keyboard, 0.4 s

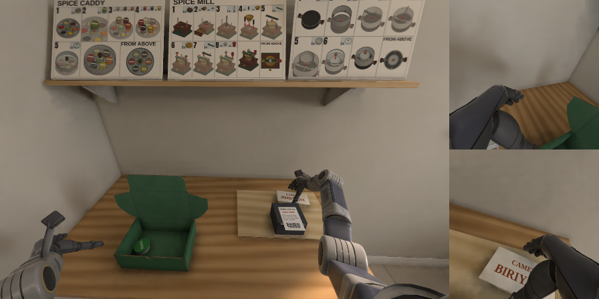R 338 611 651, -34 94 7, 20 0 98, 94, tips 15 -8 124, 21 101 126, 4 102 126, -12 102 122, -28 101 104. L -405 459 302, 11 70 71, 99 0 -15, 96, tips 15 12 123, 21 -106 124, 4 -106 125, -13 -107 122, -28 -104 102. Base. Camera 673, 0 48 88, 100 0 0

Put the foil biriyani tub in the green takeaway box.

R> f25 x23 thumb 0 13 0 index 0 -11 0 middle 0 -11 0 ring 0 -11 0 little 0 -10 4
